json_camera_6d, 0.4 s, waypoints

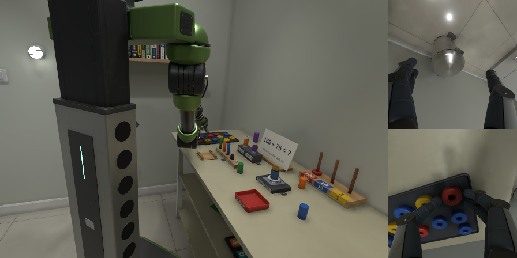R 37 66 1397, -9 92 39, -99 -4 -15, 42, tips 0 -29 145, 12 30 146, -12 29 146. L -577 164 1550, -34 90 27, -66 -2 -75, 126, tips 0 75 145, 12 -74 147, -12 -74 147. Base. Camera 1292, 5 -95 -30
{"right": {"position": [0.037, 0.066, 1.397], "rotation": [0.120, 0.398, -0.910, -0.988, -0.038, -0.147], "gripper": 0.042, "thumb": [0.000, -0.029, 0.145], "index": [0.012, 0.030, 0.146], "middle": [-0.012, 0.029, 0.146]}, "left": {"position": [-0.577, 0.164, 1.550], "rotation": [0.672, 0.440, -0.596, -0.656, -0.021, -0.755], "gripper": 0.126, "thumb": [0.000, 0.075, 0.145], "index": [0.012, -0.074, 0.147], "middle": [-0.012, -0.074, 0.147]}, "base": [0.000, 0.000, 0.000]}

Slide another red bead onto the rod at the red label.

{"right": {"position": [0.037, 0.075, 1.400], "rotation": [0.119, 0.398, -0.910, -0.989, -0.038, -0.146], "gripper": 0.043, "thumb": [0.000, -0.031, 0.146], "index": [0.012, 0.029, 0.147], "middle": [-0.012, 0.030, 0.147]}, "left": {"position": [-0.577, 0.164, 1.550], "rotation": [0.672, 0.440, -0.596, -0.656, -0.021, -0.755], "gripper": 0.126, "thumb": [0.000, 0.075, 0.145], "index": [0.012, -0.074, 0.147], "middle": [-0.012, -0.074, 0.147]}, "base": [0.000, 0.000, 0.000]}
